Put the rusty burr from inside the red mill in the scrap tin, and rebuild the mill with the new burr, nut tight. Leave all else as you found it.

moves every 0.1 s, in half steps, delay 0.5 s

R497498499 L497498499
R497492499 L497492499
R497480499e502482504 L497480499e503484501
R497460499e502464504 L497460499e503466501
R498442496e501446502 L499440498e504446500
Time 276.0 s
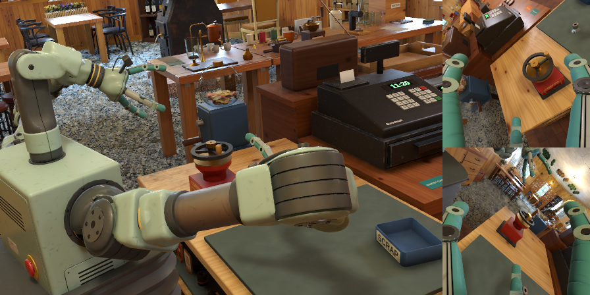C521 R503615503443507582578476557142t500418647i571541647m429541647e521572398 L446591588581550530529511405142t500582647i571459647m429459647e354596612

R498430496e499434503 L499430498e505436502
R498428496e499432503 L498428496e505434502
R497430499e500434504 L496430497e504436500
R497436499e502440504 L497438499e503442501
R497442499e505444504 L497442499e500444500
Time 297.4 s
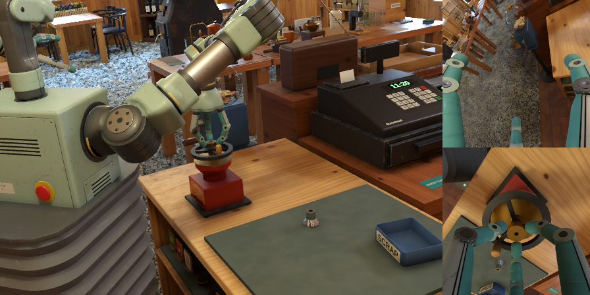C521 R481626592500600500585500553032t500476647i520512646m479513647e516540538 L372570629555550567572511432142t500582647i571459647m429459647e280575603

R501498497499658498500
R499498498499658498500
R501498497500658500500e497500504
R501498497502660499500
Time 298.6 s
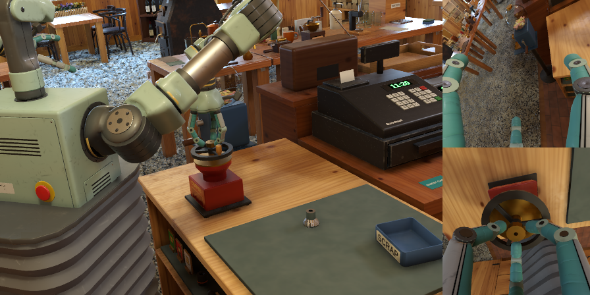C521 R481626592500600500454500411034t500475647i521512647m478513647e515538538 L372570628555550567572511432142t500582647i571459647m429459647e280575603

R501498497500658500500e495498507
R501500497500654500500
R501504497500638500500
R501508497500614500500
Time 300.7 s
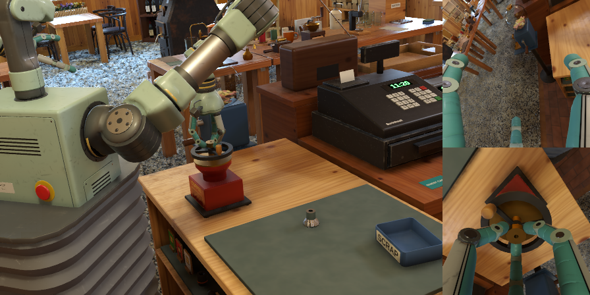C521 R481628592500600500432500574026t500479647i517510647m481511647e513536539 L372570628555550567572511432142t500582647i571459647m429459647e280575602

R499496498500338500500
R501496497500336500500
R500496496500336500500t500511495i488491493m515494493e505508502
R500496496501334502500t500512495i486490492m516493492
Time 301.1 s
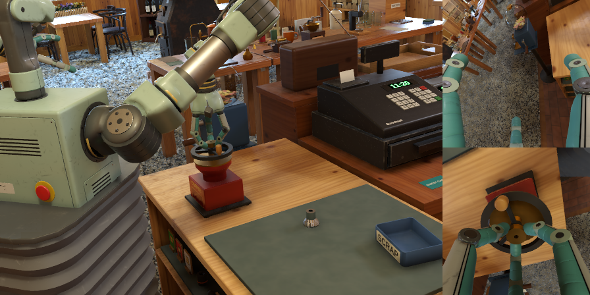C521 R481628592500600500406500534024t500481646i516511646m482510646e514537539 L372570629555550567572511432142t500582647i571459647m429459647e280575603

R500496496501334502500t500513494i484489491m518492491
R500496496500334500500t500512495i486490492m516493492
R500496496500336500500t500513494i484489491m518492491e502506504
R501496497500336500500
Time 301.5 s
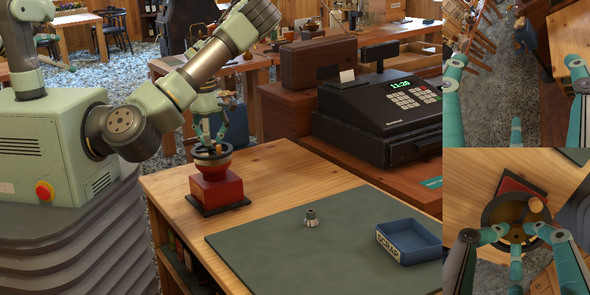C521 R481628593500600500412500452023t500481646i517510646m482510646e514538539 L372570628555550567572511432142t500582647i571459647m429459647e280575603

R501496497500336500500
R501494497500336500500e504508503
R501494497500336500500
R501494497500336500500
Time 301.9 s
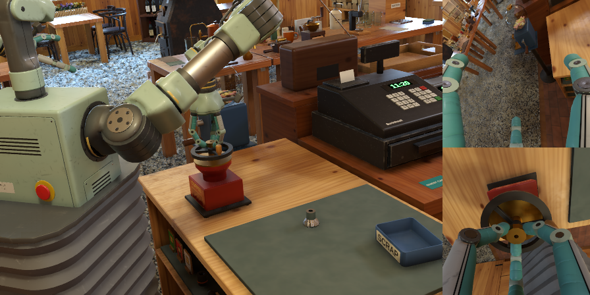C521 R481628593500600500480500402023t500481646i517510646m482510646e515539538 L372570629555550567572511432142t500582647i571459647m429459647e280575602

R501494497501334502500
R501494497501334502500e503506501
R501494497501334502500
R499494498500336500500
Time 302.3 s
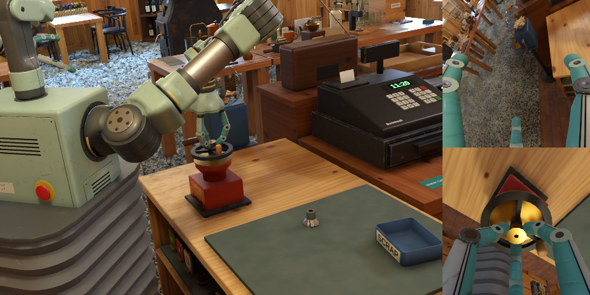C521 R480628592500600500561500421023t500481646i517510646m483509646e515539539 L372570628555550567572511432142t500582647i571459647m429459647e280575602

R499494498500336500500e500504504
R499494498500336500500
R499494498500336500500
R499494498500338500500e502504504
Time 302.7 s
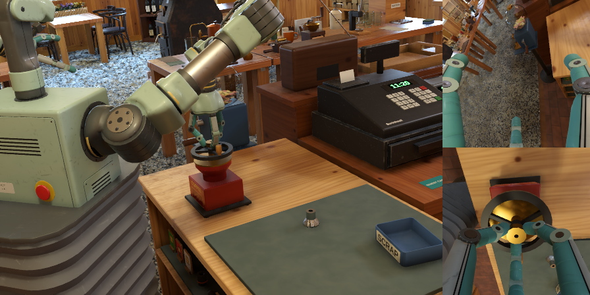C521 R481628592500600500600500495023t500481646i517510646m483509646e516540538 L372570629555550567572511432142t500582647i571459647m429459647e280575603

R498494496500356500500i483489490m517493492
R498494496500382500500
R498494496500422500500
R498494496500456500500
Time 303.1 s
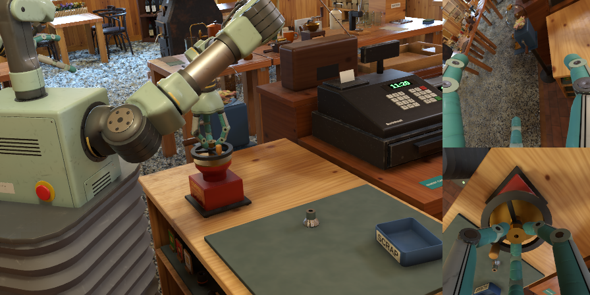C521 R481628592500600500569500573023t500481646i517510646m483510646e516540538 L372570628555550567572511432142t500582647i571459647m429459647e280575603

hold
hold
hold
hold
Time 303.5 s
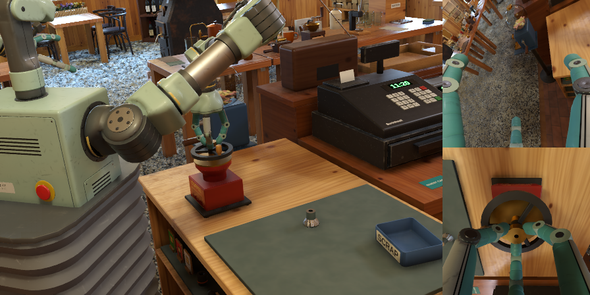C521 R481628592500600500502500600023t500481646i517510646m483510647e516540538 L372570629555550567572511432142t500582647i571459647m429459647e280575603

R499492498500506500500t500510496i487491493m514495494
R499492498500518500500t500503499i496497498m505498498
R499490498500558500500t500499500i501500500m499500500
R498488496500600500500t500498500i502501500m498501500e500500500
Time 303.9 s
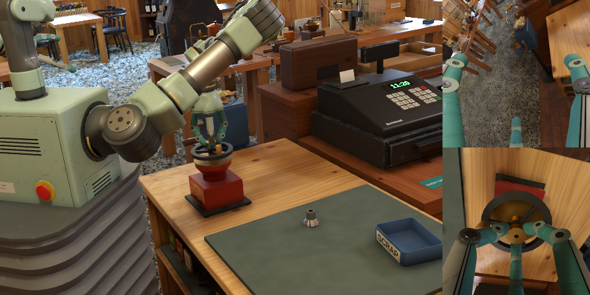C521 R481628592500600500489500599023t500481646i517510646m483510647e516540538 L372570629555550567572511432142t500582647i571459647m429459647e280575602

R498490496500632500500t500497500i502502500m497501500
R501494497500650500500t500497500i502502500m497502500
R501498497500656500500t500498500e499502503
R501498497502658499500
R501498497502658499500i501501500
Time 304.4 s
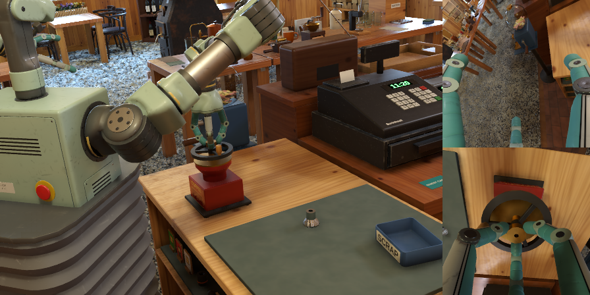C521 R481627592500600500512500599027t500478647i519510647m481511647e516540538 L372570628555550567572511432142t500582647i571459647m429459647e280575602

R501498497500658500500t500499500e499500503
R501498497500658500500
R501498497500660500500
R501498497500660500500e497502504
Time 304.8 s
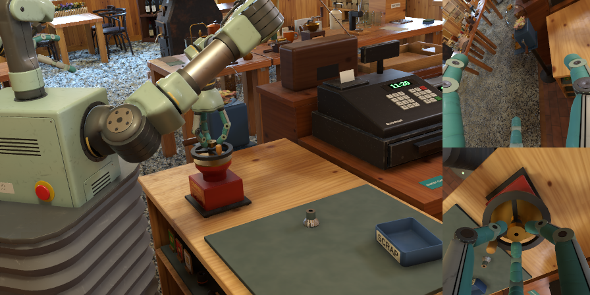C521 R480626593500600499572500569032t500476647i521512647m479512647e516539538 L372570628555550567572511432142t500582647i571459647m429459647e280575603

R501498497500660500500
R500500496500658500500
R500498496500658500500e498502505
R500498496500658500500
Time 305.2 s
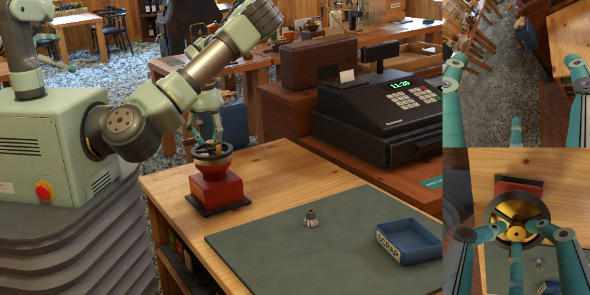C521 R480626592500600500600500493034t500475647i521512647m478513647e516539538 L372570628555550567572511432142t500582647i571459647m429459647e280575603

R499498498500660500500
R501498497500660500500
R499498498499660498500e495498507
R501498497499658498500
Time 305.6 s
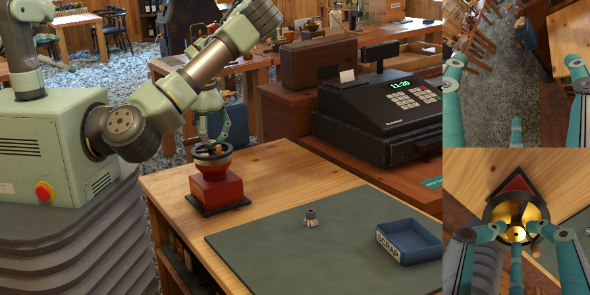C521 R481626592500600500562500421034t500475647i521513647m478513647e515539538 L372570629555550567572511432142t500582647i571459647m429459647e280575603

R499498498500658500500
R501498497500658500500
R501498497500660500500e504508503
R501498497500660500500e509518504
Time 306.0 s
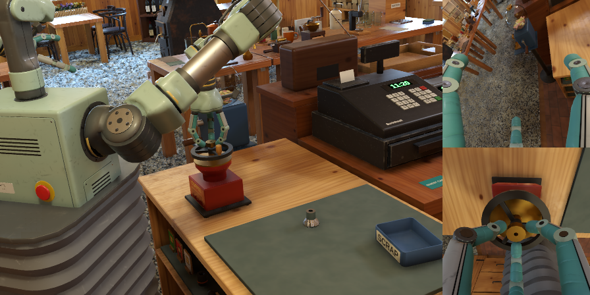C521 R481626592500600500473500404034t500475647i521513647m478513647e515537538 L372570628555550567572511432142t500582647i571459647m429459647e280575603

R501498497500660500500
R501498497500658500500e505512504
R501500497500656500500
R498504496500638500500
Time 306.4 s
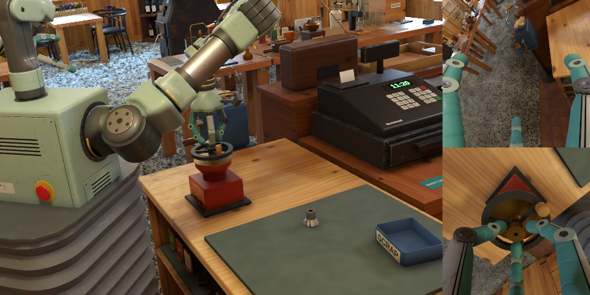C521 R481626592500600500416500446034t500475647i521513647m478513647e514537538 L372570629555550567572511432142t500582647i571459647m429459647e280575603

R499506498500614500500
R499506498500574500500
R501502497500542500500e501508506
hold
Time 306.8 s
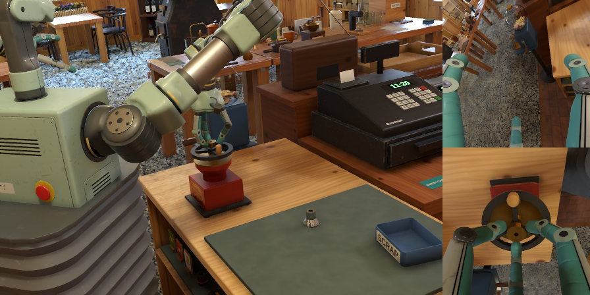C521 R481626592500600500404500526034t500475647i521513647m478513647e515538538 L372570628555550567572511432142t500582647i571459647m429459647e280575603

hold
hold
hold
R501498497500496500500t500505500i496497500m505497500
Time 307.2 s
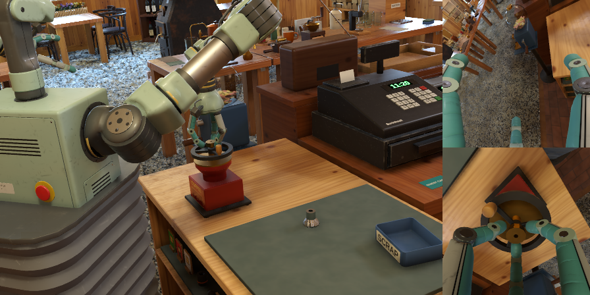C521 R480628593500600500434500575034t500475647i521513647m478513647e515538538 L372570628555550567572511432142t500582647i571459647m429459647e280575603

R501498497500492500500t500506500i495497500
R501498497500488500500t500506500i495497500m505497500
R501498497500482500500t500501499i495497499m506497499
R499498498500466500500t500505498i495497498m505497498
R499500498500442500500t500510496i489493494m511493494
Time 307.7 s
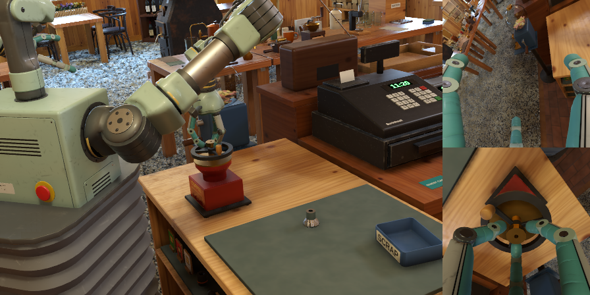C521 R481628592500600500437500578034t500475647i521513647m478513647e515539538 L372570628555550567572511432142t500582647i571459647m429459647e280575603

R498498496500408500500t500515494i484490491m517491491
R500498496500376500500t500511495i488492493m513495493e504506503
R500496496500354500500t500510496i489492494
R498498496500342500500i489491494m514495494
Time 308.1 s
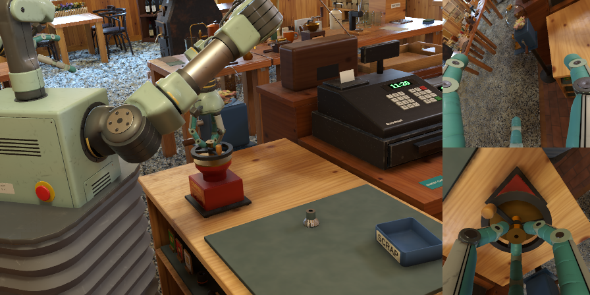C521 R481628592500600500432500573026t500479647i518511647m482510648e515539538 L372570628555550567572511432142t500582647i571459647m429459647e280575603

R498496496501338502500m515495493e504506503
R498496496501336502500m514495494
R500496496501336502500t500511495i488490493m516495493
R500496496500334500500t500512494i486489492m517494492e502506504
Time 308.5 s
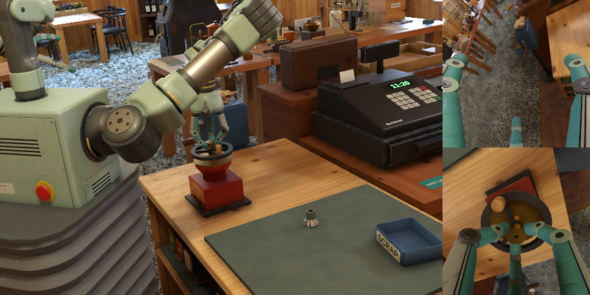C521 R481628593500600500410500543023t500480647i516511647m482509647e515539539 L372570629555550567572511432142t500582647i571459647m429459647e280575603

R500496496500334500500t500514494i485488491m519493491
R500496496500334500500
R500496496500336500500e502506504
R501496497500336500500m518494491
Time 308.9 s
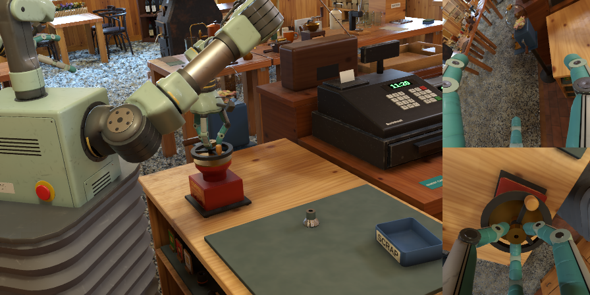C521 R481628593500600500407500462023t500480647i516510647m482509647e516539538 L372570629555550567572511432142t500582647i571459647m429459647e280575603

R501496497501336502500
R501496497501336502500e501506502
R501496497500336500500
R501496497500336500500
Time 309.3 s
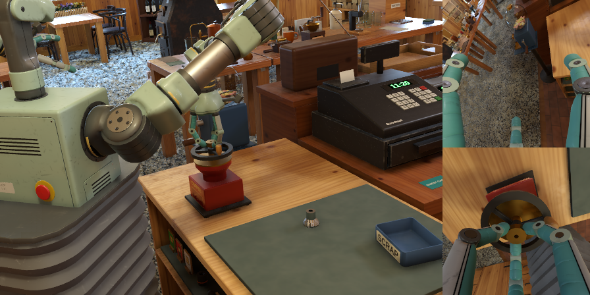C521 R480628593500600500469500405023t500480647i517510647m483509647e516540538 L372570629555550567572511432142t500582647i571459647m429459647e280575602

R501496497500336500500e502504504
R501496497500336500500
R501496497500336500500
R501496497500334500500e502506504
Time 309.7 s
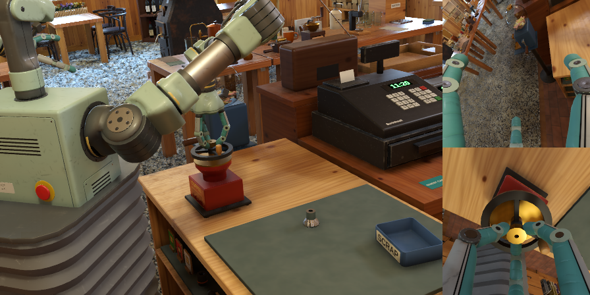C521 R480628592500600500552500415023t500481647i517510647m483509647e516540538 L372570628555550567572511432142t500582647i571459647m429459647e280575602

R501496497500334500500
R501496497500336500500
R499496498500336500500
R499496498500340500500e500504504
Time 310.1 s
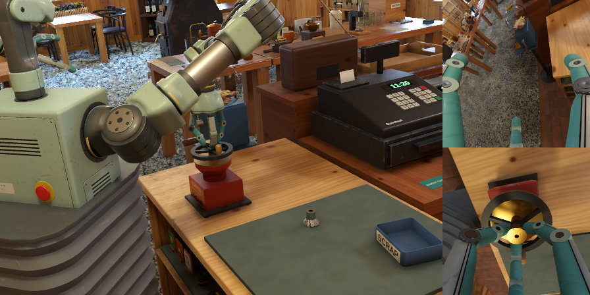C521 R480628592500600500599500484023t500481647i517510647m484509647e516540538 L372570628555550567572511432142t500582647i571459647m429459647e280575603

R499494498500356500500
R499496498500382500500
R499496498500422500500
R499496498500456500500
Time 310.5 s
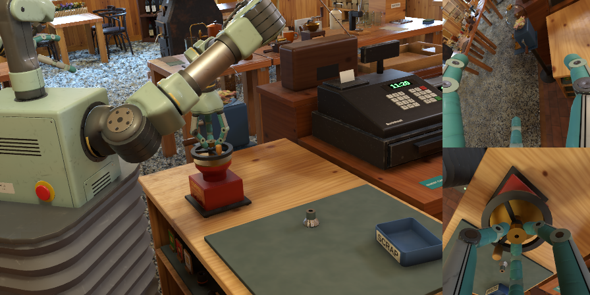C521 R481628592500600500576500564023t500481647i517510647m484509647e517541538 L372570628555550567572511432142t500582647i571459647m429459647e280575603

hold
hold
hold
hold
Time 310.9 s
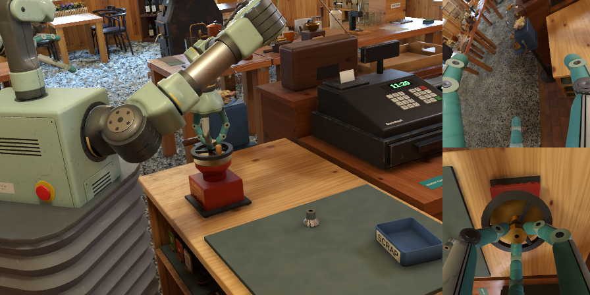C521 R481627592500600500509500600023t500481647i517510647m484510647e517541538 L372570628555550567572511432142t500582647i571459647m429459647e280575603

R498494496500506500500t500510496i488491494m514496494
R498492496500520500500t500503499i496497498m505498498
R498490496500560500500t500499500i501500500m499500500
R499490498500604500500t500498500i502501500m498501500e500500500
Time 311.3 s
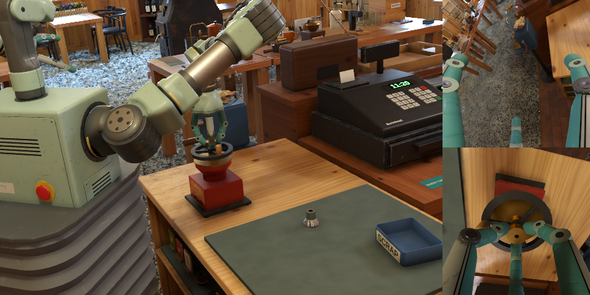C521 R481628592500600500490500600023t500481647i517510647m484510647e517541538 L372570628555550567572511432142t500582647i571459647m429459647e280575603

R499490498500640500500t500497499i502502499m497501499e501502502
R499494498500658500500t500496499i503502499m497502499e501504502
R501496497500664500500t500497500i502502500m497501500
R501498497500666500500
R501498497500668500500e497500504
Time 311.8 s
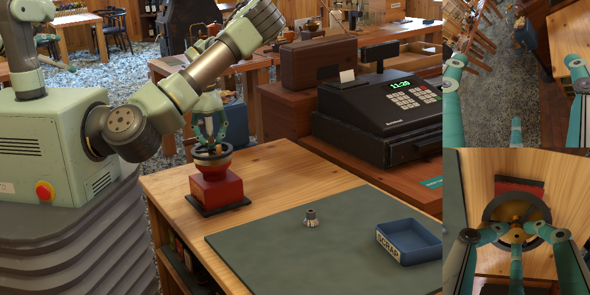C521 R481627592500600500499500600025t500479647i519510647m483511647e516540538 L372570629555550567572511432142t500582647i571459647m429459647e280575603

R500498496500668500500
R500498496500668500500e500502504
R500498496500668500500
R501498497500668500500e498502505
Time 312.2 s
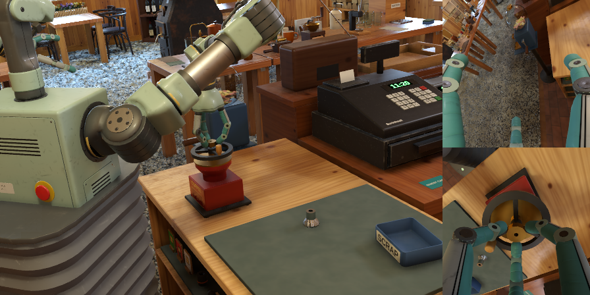C521 R480626593500600500568500573033t500475646i521512646m479512646e516540538 L372570628555550567572511432142t500582647i571459647m429459647e280575603

R501498497499668498500
R499498498499668498500e498502505
R499498498499668498500
R499498498502668499500
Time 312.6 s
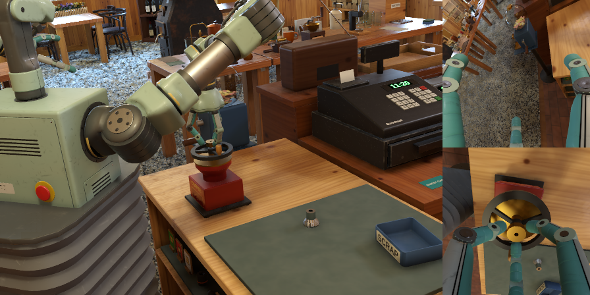C521 R481626592500600500599500483034t500475647i522513647m479512647e516540538 L372570628555550567572511432142t500582647i571459647m429459647e280575603

R501498497502668499500e497500504
R501498497500668500500
R501498497500668500500
R501498497500668500500e497500506
